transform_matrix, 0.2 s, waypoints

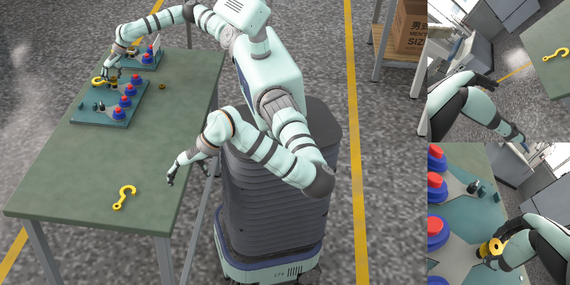R 571 -446 868, -1 0 -100, 94 33 -1, 32, tips 12 18 104, 18 62 105, 3 62 105. L 392 427 1088, 0 0 -100, -100 0 0, 81, tips 13 10 103, 18 -89 104, 3 -89 105. Base. Camera 508 1342 2022, -15 -73 -66, -98 22 -2
right matrix: -0.331 0.943 -0.011 0.571 0.944 0.331 -0.004 -0.446 0.000 -0.011 -1.000 0.868; gripper: 0.032; thumb: 0.012 0.018 0.104; index: 0.018 0.062 0.105; middle: 0.003 0.062 0.105
left matrix: -0.001 -1.000 -0.002 0.392 -1.000 0.001 -0.001 0.427 0.001 0.002 -1.000 1.088; gripper: 0.081; thumb: 0.013 0.010 0.103; index: 0.018 -0.089 0.104; middle: 0.003 -0.089 0.105
base: 0.000 0.000 0.000

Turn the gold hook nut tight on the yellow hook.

right matrix: -0.904 0.428 0.001 0.572 0.428 0.904 -0.001 -0.447 -0.002 0.000 -1.000 0.868; gripper: 0.021; thumb: 0.013 0.023 0.104; index: 0.018 0.059 0.106; middle: 0.003 0.054 0.105
left matrix: -0.001 -1.000 -0.001 0.392 -1.000 0.001 0.000 0.427 0.000 0.001 -1.000 1.088
base: 0.000 0.000 -0.001
